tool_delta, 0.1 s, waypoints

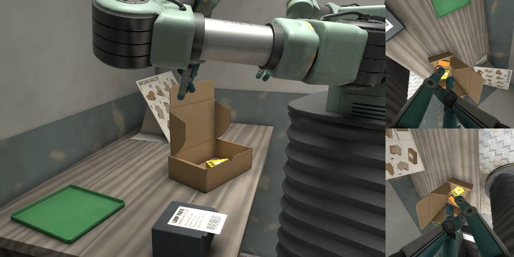R 243 133 1120, -41 90 16, 41 34 -84, 28, tips 0 34 130, 13 12 155, -13 7 155. L -33 134 802, -21 90 38, -90 -34 29, 30, tips 0 -34 130, 13 -13 156, -15 -8 156. Base. Camera 1286, 0 29 96, 100 0 0

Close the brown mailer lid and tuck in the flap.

R508510526499500500499t500500500i500500500m496502500 L508490526t500501501i500500500m499500500 B500500501
